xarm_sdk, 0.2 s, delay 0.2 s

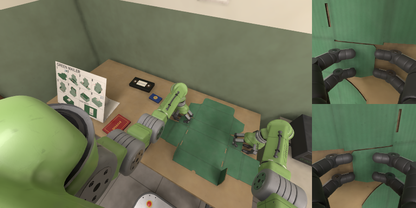R 625 -214 4, 0 25 -97, 0 97 25, 29, tips 18 -24 131, 18 21 131, -18 21 131, -18 -24 131. L 628 143 4, -1 -25 -97, 0 97 -25, 28, tips 18 23 131, 18 -21 131, -18 -21 131, -18 23 131. Base. Camera 99 39 778, 55 33 -77, 51 -86 0
right.set_servo_cartesian([625.5, -213.8, 4.3, 165.5, -0.1, 179.7])
right.set_gripper_position(198)
right.move_thumb(18.5, -24.3, 131.2)
right.move_index(18.4, 21.0, 130.8)
right.move_middle(-18.4, 21.0, 130.8)
right.move_ring(-18.4, -23.8, 130.9)
left.set_servo_cartesian([627.7, 142.8, 3.9, -165.5, -0.3, 179.7])
left.set_gripper_position(191)
left.move_thumb(18.4, 23.4, 131.1)
left.move_index(18.4, -20.9, 130.7)
left.move_middle(-18.4, -20.9, 130.7)
left.move_ring(-18.4, 23.3, 130.8)
base.move(0.0, 0.0, 0.0)

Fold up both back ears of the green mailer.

right.set_servo_cartesian([639.7, -179.5, 1.7, 164.9, -0.2, 179.7])
right.set_gripper_position(102)
right.move_thumb(18.5, -19.1, 131.3)
right.move_index(18.4, 21.3, 130.9)
right.move_middle(-18.4, 21.3, 130.9)
right.move_ring(-18.4, -19.5, 131.1)
left.set_servo_cartesian([641.7, 166.5, 1.1, -164.9, -0.4, 179.7])
left.set_gripper_position(168)
left.move_thumb(18.4, 19.4, 131.2)
left.move_index(18.4, -20.9, 130.8)
left.move_middle(-18.4, -20.9, 130.8)
left.move_ring(-18.4, 19.4, 131.0)
base.move(0.1, 0.0, 0.0)
